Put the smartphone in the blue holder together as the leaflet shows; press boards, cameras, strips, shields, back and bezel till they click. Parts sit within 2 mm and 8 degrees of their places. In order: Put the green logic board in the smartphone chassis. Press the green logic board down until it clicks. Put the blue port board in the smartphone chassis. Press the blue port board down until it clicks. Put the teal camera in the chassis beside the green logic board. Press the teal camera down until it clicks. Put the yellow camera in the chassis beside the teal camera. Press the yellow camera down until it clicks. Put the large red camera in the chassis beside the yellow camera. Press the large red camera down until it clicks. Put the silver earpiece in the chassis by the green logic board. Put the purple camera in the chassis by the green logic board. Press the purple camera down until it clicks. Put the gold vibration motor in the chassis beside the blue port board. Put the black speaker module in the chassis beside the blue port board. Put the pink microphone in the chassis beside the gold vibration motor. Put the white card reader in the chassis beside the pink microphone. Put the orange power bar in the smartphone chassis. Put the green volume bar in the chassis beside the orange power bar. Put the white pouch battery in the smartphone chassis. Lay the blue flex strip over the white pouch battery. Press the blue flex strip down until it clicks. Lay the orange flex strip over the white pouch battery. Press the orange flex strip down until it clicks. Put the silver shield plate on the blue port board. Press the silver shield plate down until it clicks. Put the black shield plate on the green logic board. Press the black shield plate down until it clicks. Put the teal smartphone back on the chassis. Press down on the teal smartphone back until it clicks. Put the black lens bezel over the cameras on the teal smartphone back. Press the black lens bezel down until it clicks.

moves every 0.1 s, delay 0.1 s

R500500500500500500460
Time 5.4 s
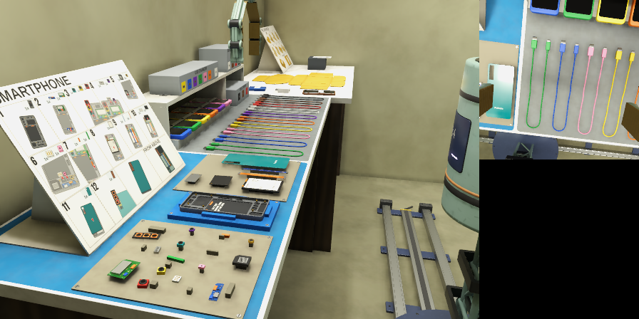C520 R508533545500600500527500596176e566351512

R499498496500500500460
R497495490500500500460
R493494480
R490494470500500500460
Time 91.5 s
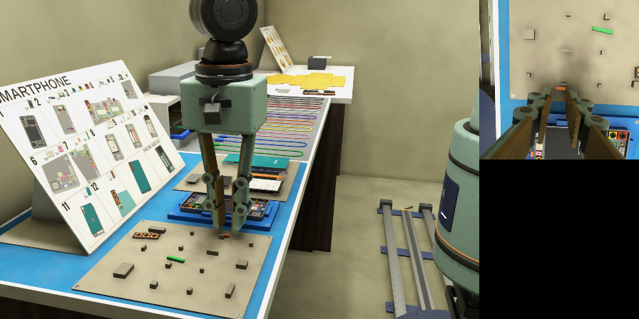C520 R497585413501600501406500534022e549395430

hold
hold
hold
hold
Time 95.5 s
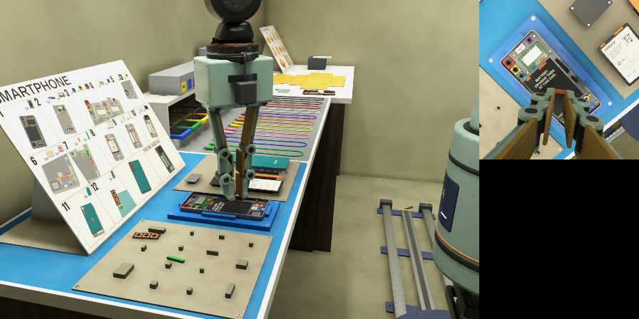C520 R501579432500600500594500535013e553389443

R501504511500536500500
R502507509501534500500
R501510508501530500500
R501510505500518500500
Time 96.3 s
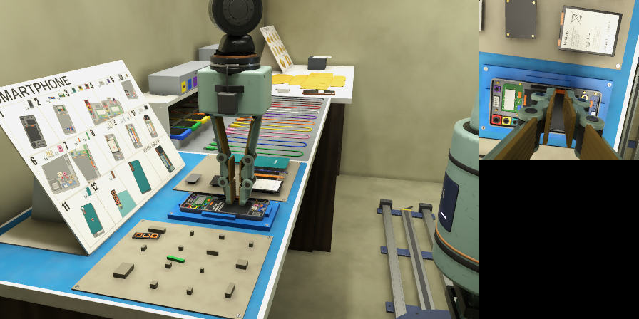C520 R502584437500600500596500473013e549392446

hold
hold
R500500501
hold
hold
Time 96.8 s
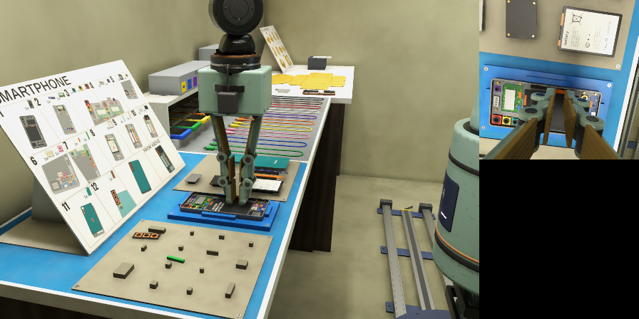C520 R502584438500600500596500473013e549392446

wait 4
R500502500
R500504500
hold
hold
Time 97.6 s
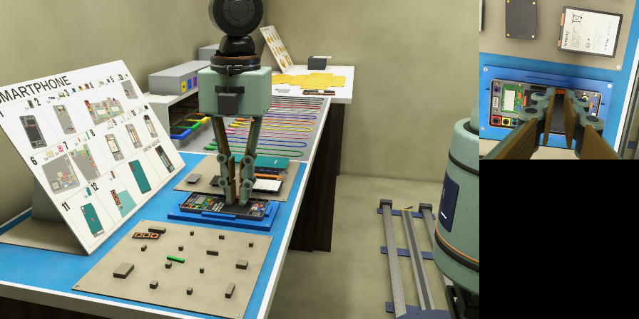C520 R502585438500600500596500473013e548392446

hold
hold
hold
R500500500500500500503
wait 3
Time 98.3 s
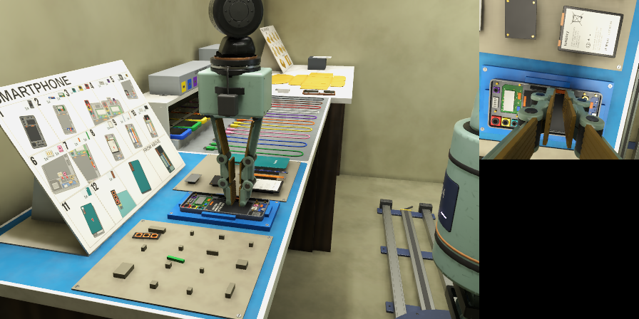C520 R502585438500600500596500473013e548392446

hold
hold
R500496500
R499492498
R495488490
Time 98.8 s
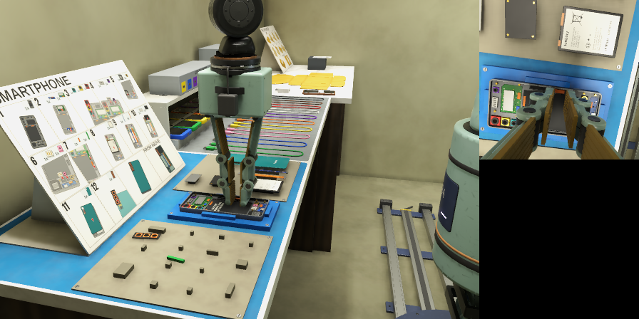C520 R502585438500600500596500473016e548392446

R489488480500502500521
R483490469500503500500
R479493460500504500500
R476497454500504500500
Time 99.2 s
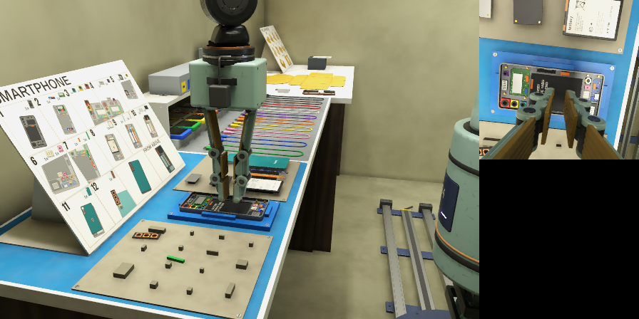C520 R498580430500600500596500471016e551390442

R476499453500504500500
R475502453499504500500
R475504453498504501500
R476506455498504501500
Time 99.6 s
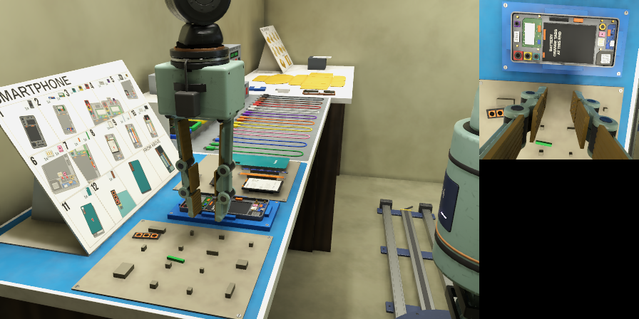C520 R487579411501600501594499465037e548395430

R478508459498504501500
R482510466499503501500
R486511474
R492512483498501502500
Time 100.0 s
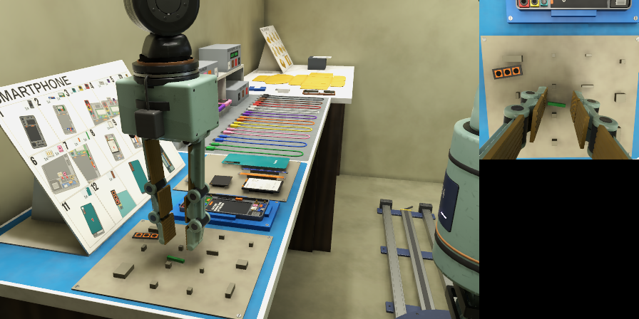C520 R478582394502600501592499460037e543403420

R495511491
R498507497
hold
R500500500
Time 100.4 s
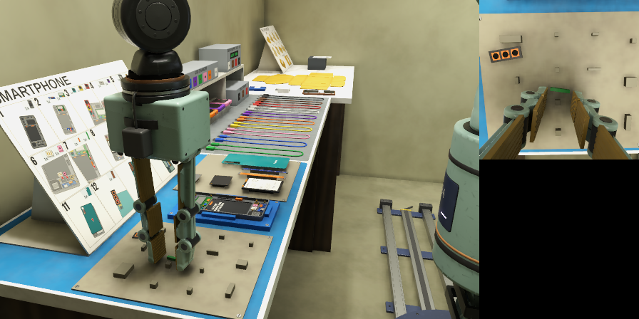C520 R476586389500600501591500459037e541407416

hold
hold
hold
R500501501
R500502501
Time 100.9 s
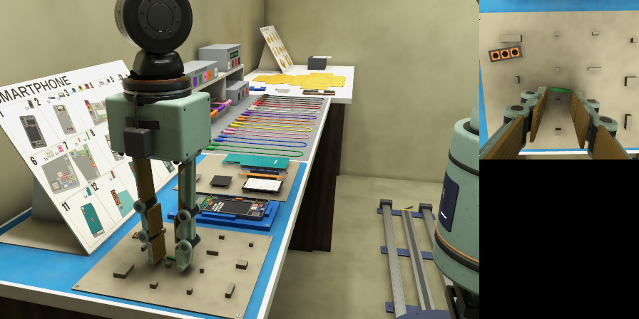C520 R476586389500600500591500459037e541407416

R500502501
R500502500
R500501500500500500489
hold
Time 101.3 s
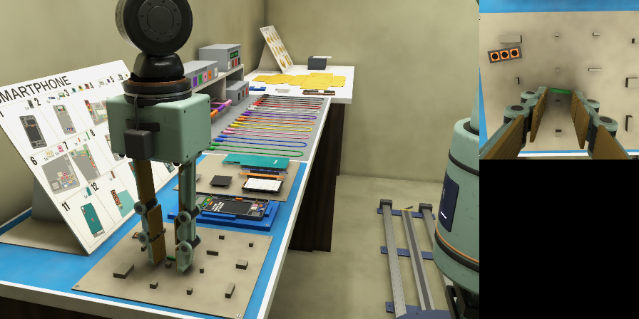C520 R476587389500600500591500459037e540407417

hold
hold
hold
hold
hold
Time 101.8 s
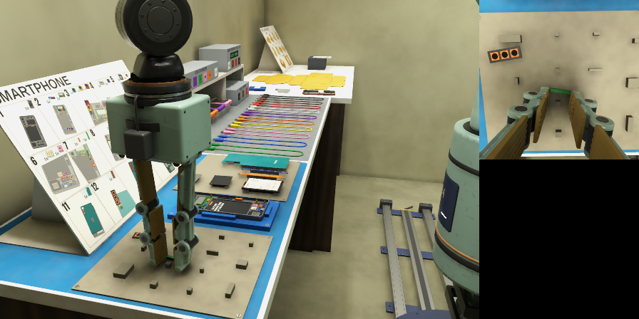C520 R476587389500600500591500459029e540407417

hold
R500498500
R500496501
R502490506
R504486512500499499500
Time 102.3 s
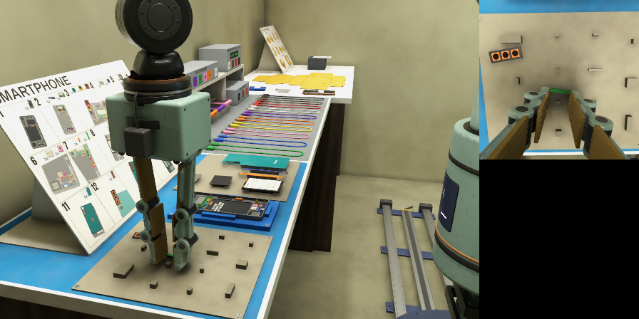C520 R476586389500600500591500459029e541407417

R508485523500498498500
R511488532499498498500
R514490540499497498500
R516492545500496498500
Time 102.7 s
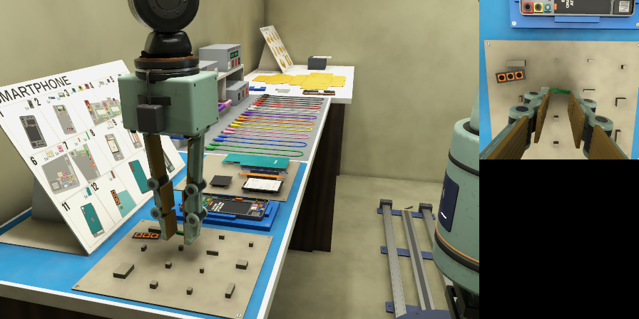C520 R480580400501600499592498462029e544401423

R516496546500496497500
R517497547500496497500
R517500547500496497500
R517501545501496497500
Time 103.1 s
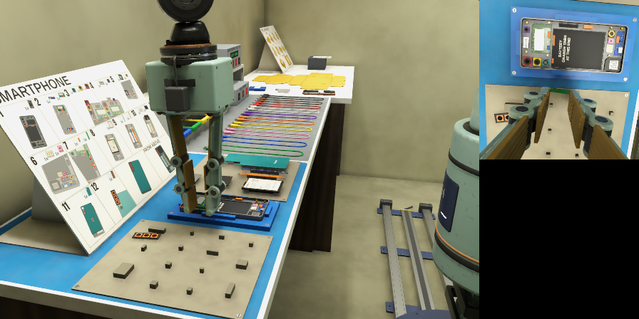C520 R486578419504600497594495468029e546396436

R515504541501496497500
R512505536501497497500
R510507529501498498500
R507509520501498498500
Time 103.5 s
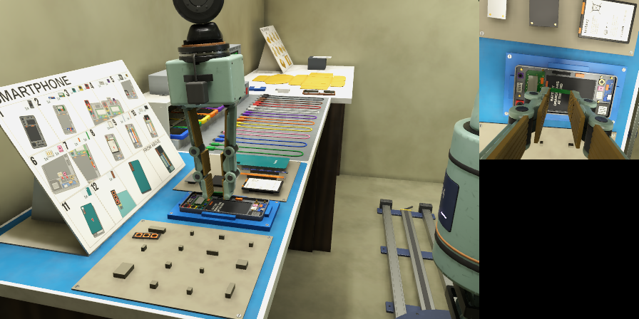C520 R492580436507600496596492472029e546394447

R504510510
R501509503
R500506500502500500500
R500502500
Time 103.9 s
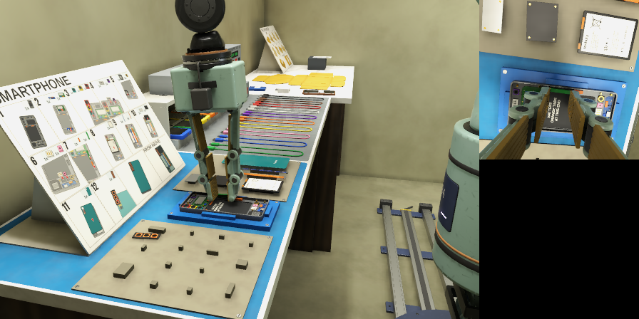C520 R494583440508600497596491474029e543395450

hold
hold
hold
R499500500
hold
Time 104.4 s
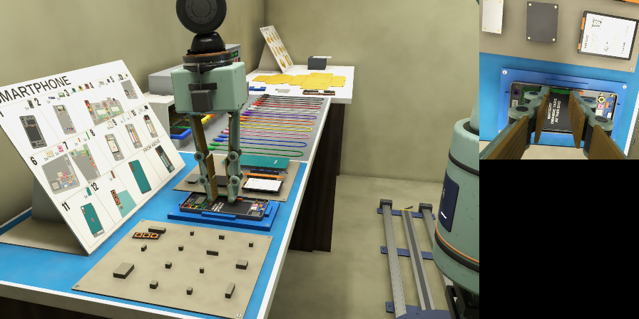C520 R494584440508600498596492474029e543396449

R499500500
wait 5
R499500500
hold
hold
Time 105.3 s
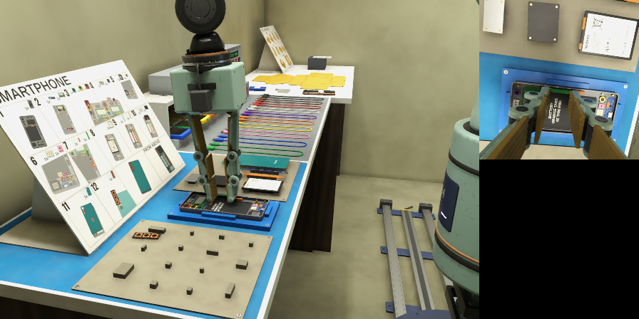C520 R493584440508600498596492474029e543396449

R501500500
hold
R501500500
hold
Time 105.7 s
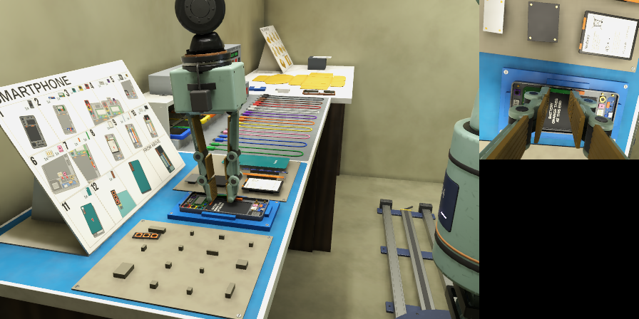C520 R493584440508600498596492474029e543396449

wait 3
R500501500
R500503500
hold
hold
